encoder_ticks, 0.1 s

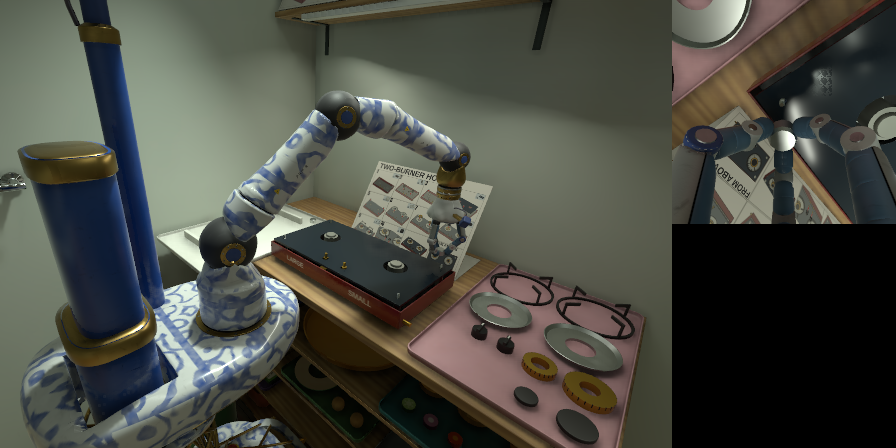R joints 19 37 -4 76 1 66 -141, 565 -206 121, 0 -2 -100, -47 88 -2, 20, tips 0 -19 145, 16 8 145, -15 8 145. Torso joints 478. Base. Camera -230 -584 527, 66 65 -38, 71 -70 4
2267,2467,2004,2917,2064,2802,448,20,0,-19,145,16,8,145,-15,8,145,478,0,0,2048

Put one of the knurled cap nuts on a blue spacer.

2278,2475,2004,2919,2063,2798,438,5,0,-7,140,3,0,138,-2,0,138,478,0,0,2048
